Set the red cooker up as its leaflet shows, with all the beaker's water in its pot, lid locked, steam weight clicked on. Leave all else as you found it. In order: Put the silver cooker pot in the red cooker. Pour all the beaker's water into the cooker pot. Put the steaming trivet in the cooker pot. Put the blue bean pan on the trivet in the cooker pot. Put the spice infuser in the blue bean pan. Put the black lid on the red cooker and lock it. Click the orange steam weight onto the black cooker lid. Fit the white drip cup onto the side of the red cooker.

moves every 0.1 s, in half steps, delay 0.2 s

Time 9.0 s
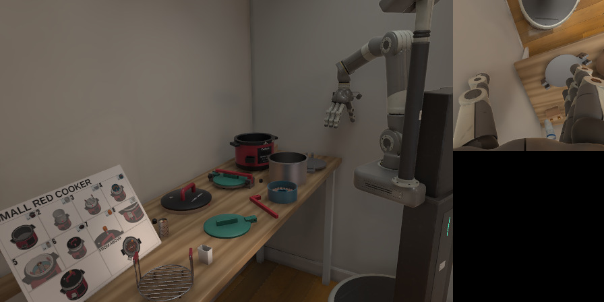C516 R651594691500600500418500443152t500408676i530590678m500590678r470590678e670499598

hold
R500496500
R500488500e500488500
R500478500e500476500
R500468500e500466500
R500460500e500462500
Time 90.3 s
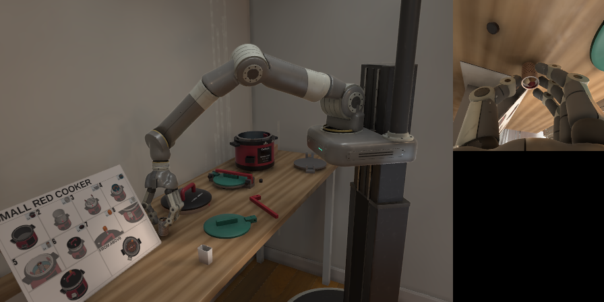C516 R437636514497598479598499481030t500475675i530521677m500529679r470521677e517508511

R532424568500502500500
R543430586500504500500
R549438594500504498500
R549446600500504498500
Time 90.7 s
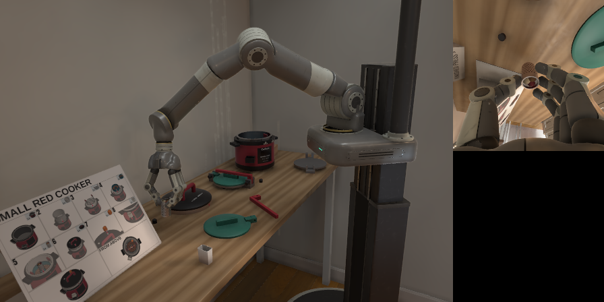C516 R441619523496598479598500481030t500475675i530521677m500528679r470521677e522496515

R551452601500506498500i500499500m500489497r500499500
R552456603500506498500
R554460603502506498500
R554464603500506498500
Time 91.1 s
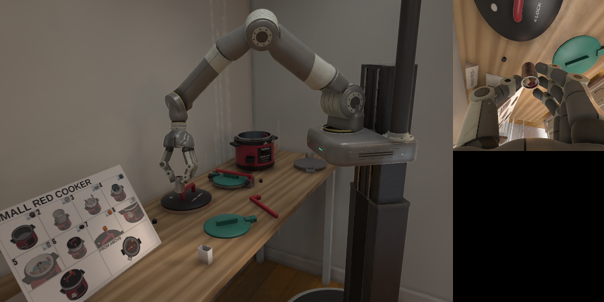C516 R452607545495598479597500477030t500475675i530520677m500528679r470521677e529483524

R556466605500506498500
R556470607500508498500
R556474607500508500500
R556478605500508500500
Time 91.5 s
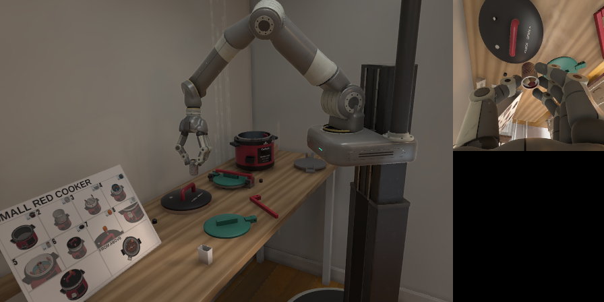C516 R464599568494598479596500472030t500475675i530520677m500528679r470520677e534475534

R558478605502508498500
R558480605502508498500
R558484605500508500500
R558486607500508500500
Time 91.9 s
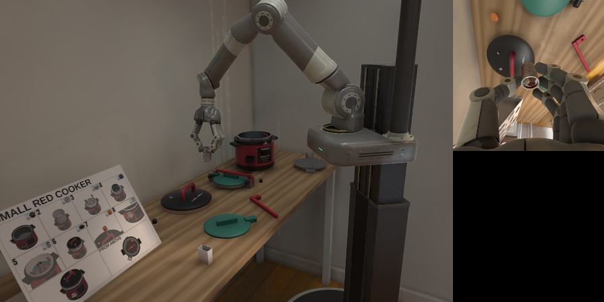C516 R476593592493598480594500466030t500475675i530520677m500528679r470520677e537471545

R558486607500508498500
R558486607500508498500
R558490607502508500500e507508562
R560492605502508500500
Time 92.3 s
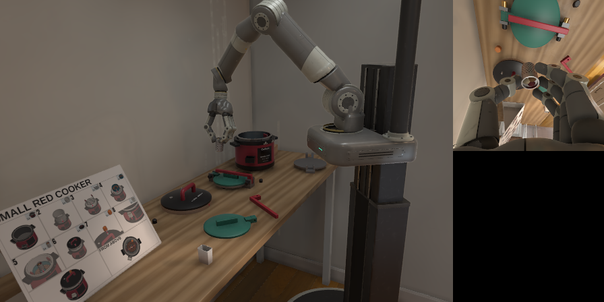C516 R489590615492598480592500460030t500475675i530520677m500528679r470520677e538471557

R562492605500510500500
R560492607500510500500
R560494607502508500500
R560496605502508500500
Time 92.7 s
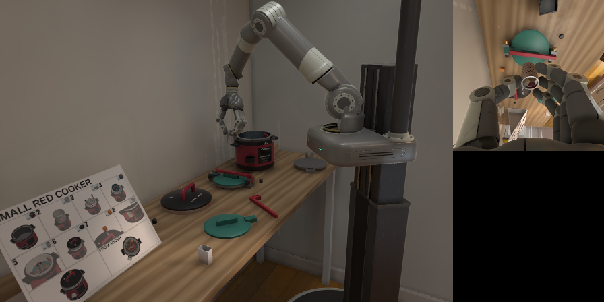C516 R502588639491598481589500454030t500475675i530520677m500528679r470520677e539474571

R560496605500510500500
R560498605500510500500
R562498607502510500500
R562500603502510500500
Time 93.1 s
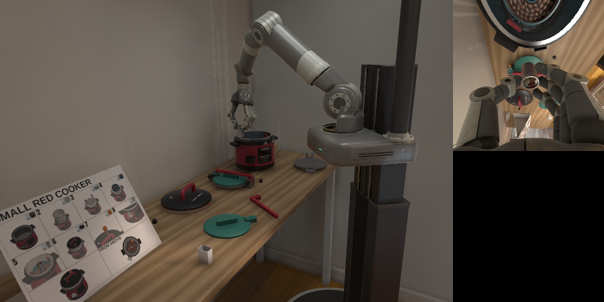C516 R515587663490598481586499448030t500475675i530520677m500528679r470520677e540480587

R559504593502508502500t500506499m500488497
R550516579502508502500
R530548546
R509576514
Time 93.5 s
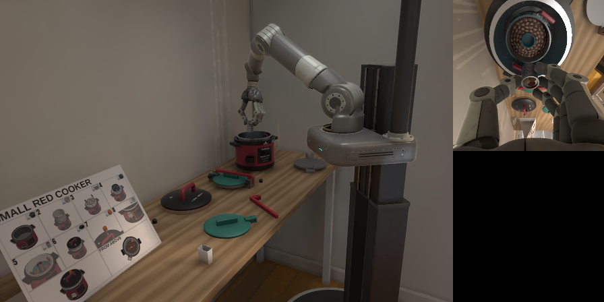C516 R529587686488598482582499443030t500475675i530520677m500528679r470520677e545490604

R498572498
R498552496
R500528498
R500510498
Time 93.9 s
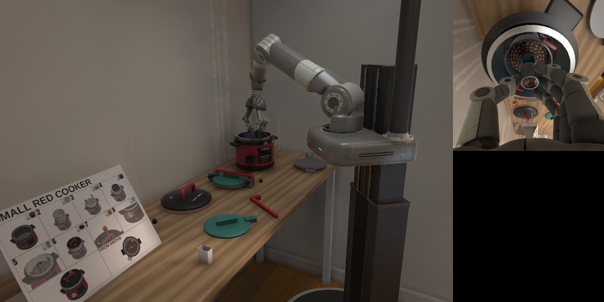C516 R532600692488598483581500441030t500474676i530520677m500528679r470520677e546499611

hold
hold
R500500500
hold
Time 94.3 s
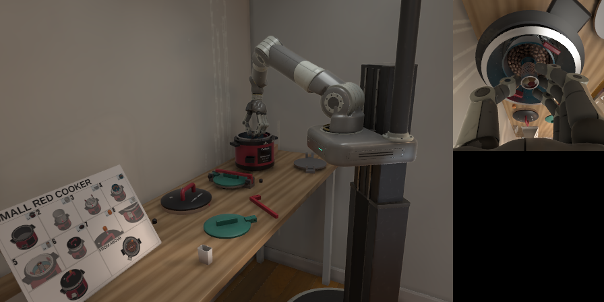C516 R532604692488598483581500441030t500474676i530520677m500528679r470520677e545500612

hold
hold
R498508502500500494500
R494516504497500490500
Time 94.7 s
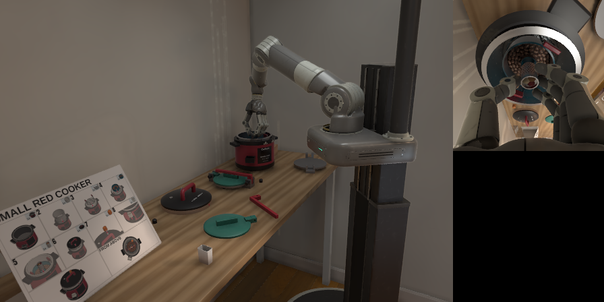C516 R532604692488598483581500441030t500474676i530520677m500528679r470520677e545500612

R494520504498500492500
R498520504500500496500
R502524500
R502530498
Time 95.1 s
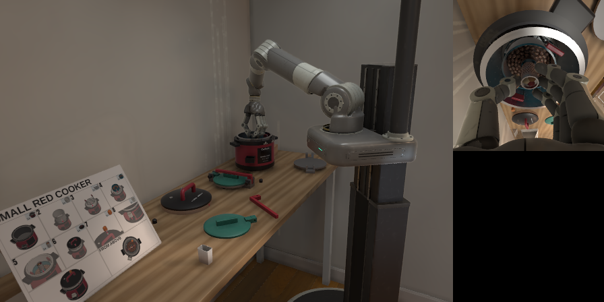C516 R532607693493598482580495441030t500474676i530520677m500528679r470520677e543504613

R500530500
R500524500
R500512500
hold
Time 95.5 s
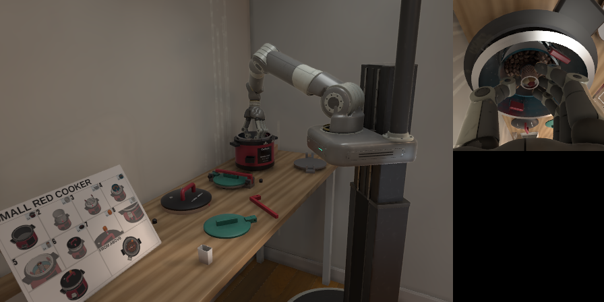C516 R532613693493598482580495441030t500474676i530520677m500528679r470520677e542507614

hold
hold
R502498496
R504498494
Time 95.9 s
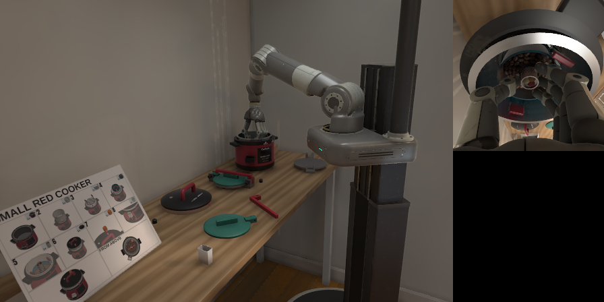C516 R532615693493598482580495441030t500474676i530520677m500528679r470520677e542508614

R502498492
R502498492
R502500496
R500500502t500506499i500499500m500491497r500499500
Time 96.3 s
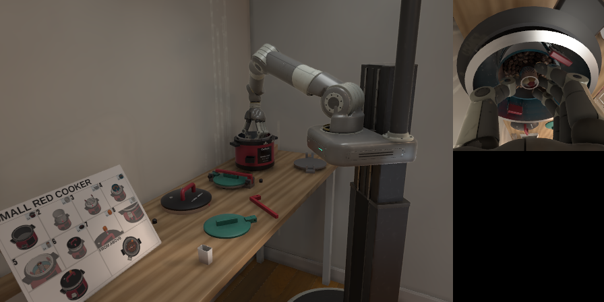C516 R532615692493598482580495441030t500474676i530520677m500527679r470520677e542507614

Rt500502500m500497499
Rt500499500i500501500m500501500r500501500
Rt500498500i500503500m500502500r500503500
Rt500497499i500505500m500503500r500505500
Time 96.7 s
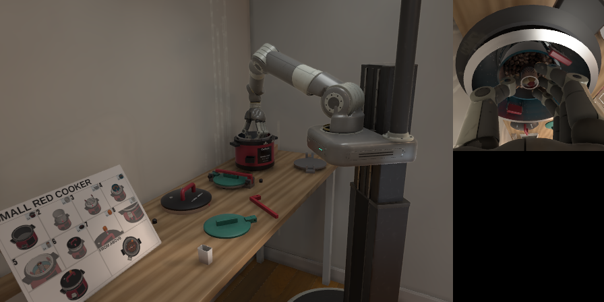C516 R532615692493598482580495441030t500474676i530519677m500528679r470520677e542507613

R500500500t500496500i500505500m500504500r500505500
Rt500494500i500508501m500505500r500508501
Ri500508501m500501500r500507501
Rm500499499r500506501
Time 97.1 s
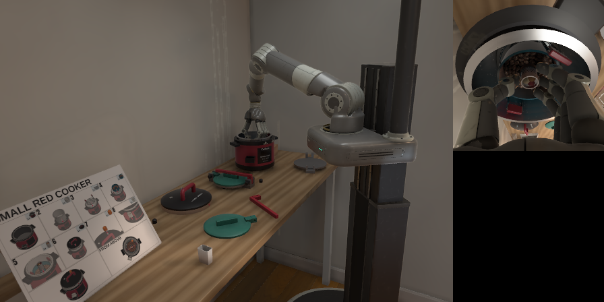C516 R532615692493598482580495441037t500471676i530523677m500531679r470524677e542507614

hold
hold
hold
R500476500
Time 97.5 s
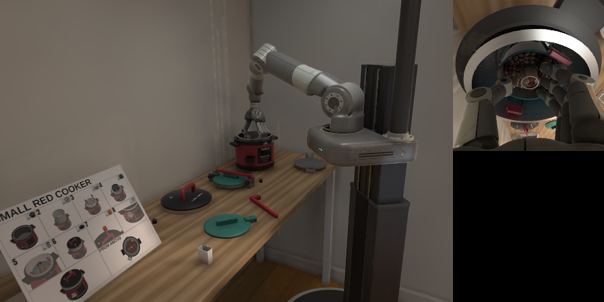C516 R532615692493598482580495441042t500467676i530530678m500532678r470531678e542507614

R500450500
R500424498
R497414490500500498500t500503500i500498500m500497500r500497500
R474430455504496498500t500503499i500499500m500499500r500499500
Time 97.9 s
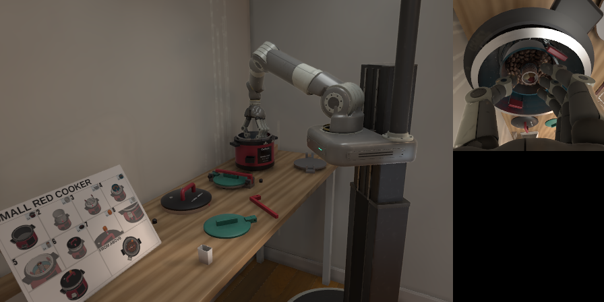C516 R532610692493598482580495441042t500467676i530531678m500532678r470531678e543504612

R448460417506494498500t500502500i500498500m500497500r500498500
R431484398508492498500t500503499m500499500r500498500
R425496398508490498500t500501500r500499500
R425504400506490498500t500503500i500499500m500499500r500498500
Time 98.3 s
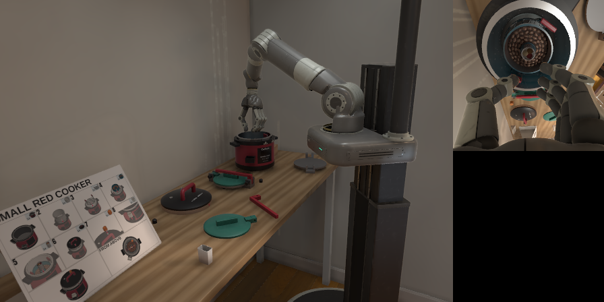C516 R528596685494599484581496442038t500468676i530530678m500530678r470530678e540492600

R423510402506492498500t500500501r500500501
R423514400506492496500r500501500
R425518400506492496500t500499500r500501500e480486423
R427520402506494498500
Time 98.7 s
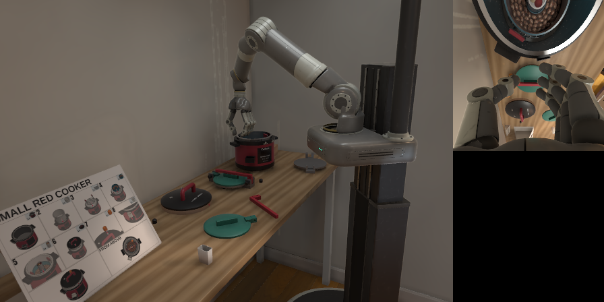C516 R510596660496600491585499448035t500471676i530529678m500529678r470528678e533484580

R427522402504494500500
R427524400504494498500
R429528402504496498500
R429530402502496500500
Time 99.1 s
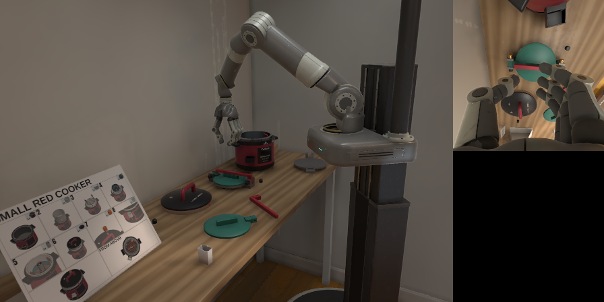C516 R494600638498600495588500452035t500470676i530528678m500528678r470529678e529482562

R431530402502496500500
R431530400502496500500
R433532399502498500500
R433534401502498500500
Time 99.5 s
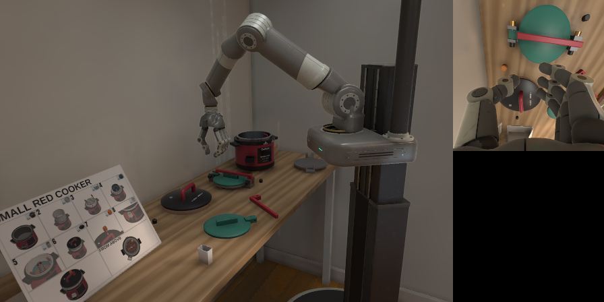C516 R478607616500600498589500455035t500470676i530528678m500528678r470529678e524485547

R435534403502498500500
R439534407
R445532415500498500500
R458524434
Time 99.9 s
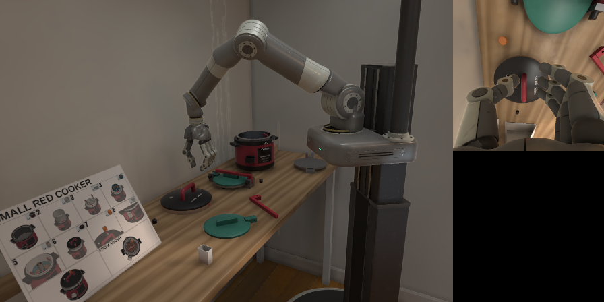C516 R463614593500600500590500457035t500470676i530528678m500528678r470529678e520491533

R474516457
R487508479
R494502492
hold
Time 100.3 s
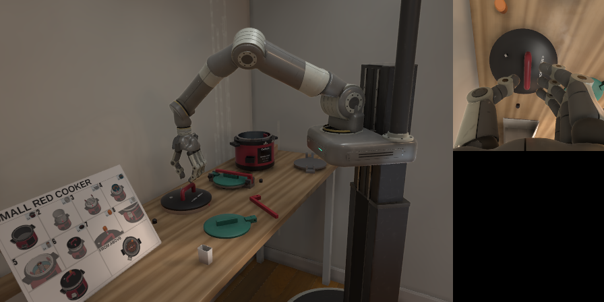C516 R454620578501600500590499457035t500470676i530528678m500528678r470529678e518498525

hold
hold
R500516500
R500534498500498500500
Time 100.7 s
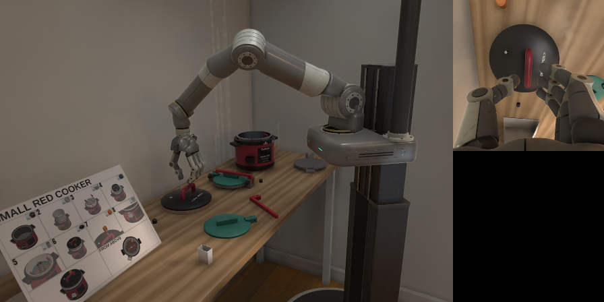C516 R453620577500600500590500457035t500470676i530528678m500528678r470529678e518498525

R498542500
R498540500
R500532500
R502520500
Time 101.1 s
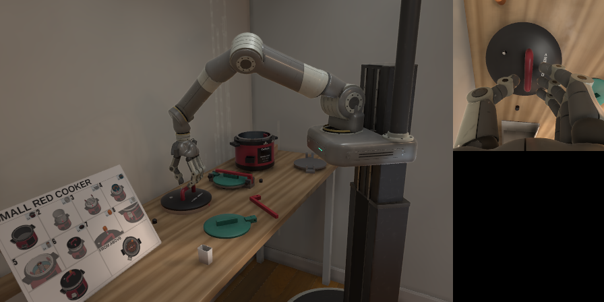C516 R453625577500600500591499458035t500470676i530528678m500528678r470529678e516501526

R500510500
R500502500
hold
Rt500504500i500497500m500497500r500495500
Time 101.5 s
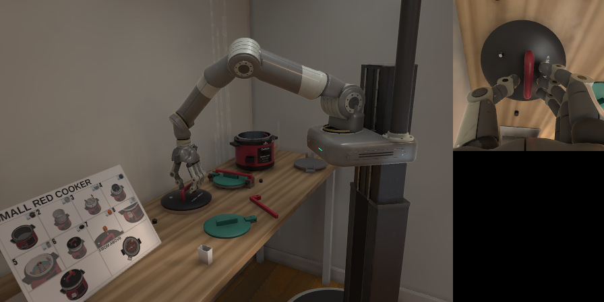C516 R453631577500600500591500458035t500470676i530528678m500528678r470529678e514504526

Rt500512500i500489500m500489500r500488500
Rm500489500r500488500
Rt500512500i500489500m500489500r500488499
Rt500505500i500496500m500495500r500494499
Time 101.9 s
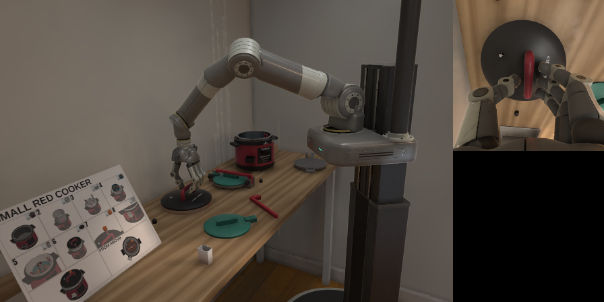C516 R453631577500600500591500458033t500471676i530527678m500527678r470527678e514504526

Rt500501500i500501500m500501500r500499500
Rt500511495i500496498m500495498r500494498
Rt500521490i500490496m500489496r500488496
Rt500527486i500486494m500485494r500484493
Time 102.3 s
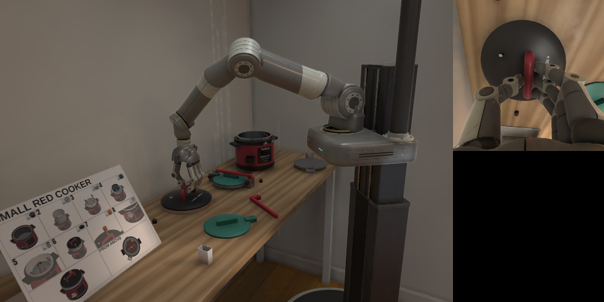C516 R453631577500600500591500458015t500480677i530518678m500518678r470518679e514504526

Rt500527486
Rt500528486i500485495m500485494r500483493
hold
hold
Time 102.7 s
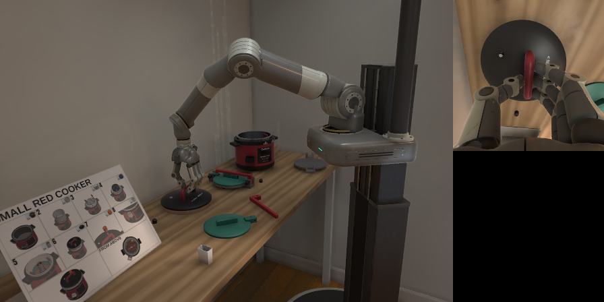C516 R453631577500600500591500458012t500482675i530517677m500517678r470516678e514504526

hold
hold
hold
R500496500
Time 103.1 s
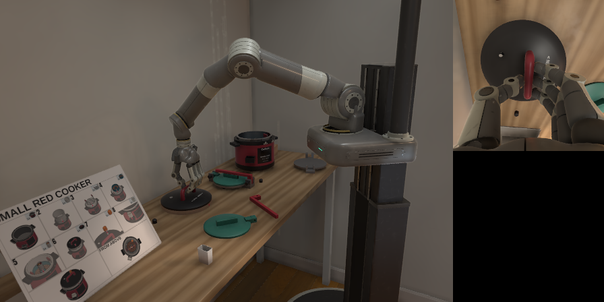C516 R453631577500600500591500458012t500482675i530517678m500517678r470516678e514505526

hold
hold
R500474502
R502450504
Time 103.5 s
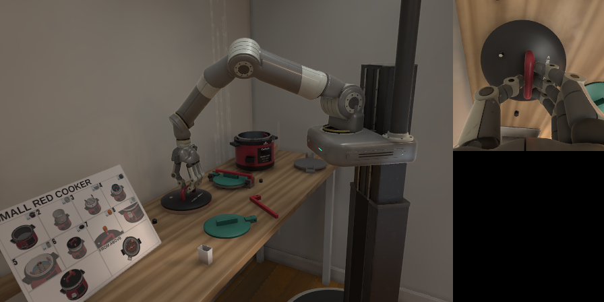C516 R453631577501600500591499458012t500482675i530517678m500517678r470516678e514505526

R513428515
R530418530
R545416552
R560422567
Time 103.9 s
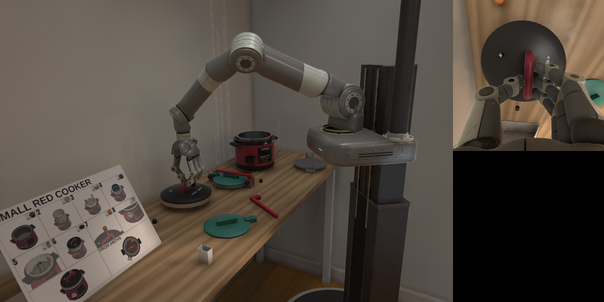C516 R454623578500600500591500458012t500482675i530517678m500517678r470516678e517499526

R568428575500502500500e536440536
R572434574e538444536
R574440576502502500500e536452536
R576444576e534458536
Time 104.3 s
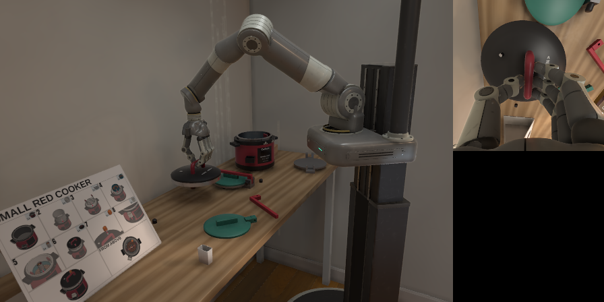C516 R466606592500600500591500458012t500482675i530517678m500517678r470516678e525485531

R576448576500502498500e532462538
R578452576500504498500e530466540
R580456578
R582458578500502500500
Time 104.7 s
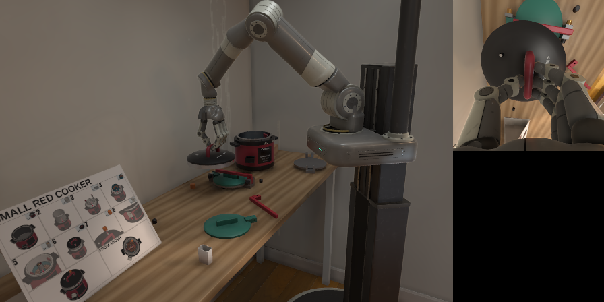C516 R482594609500600500590500457012t500482675i530517678m500517678r470516678e533475540

R582460578500502500500
R582464578500504500500
R584468578
R586470578502502500500
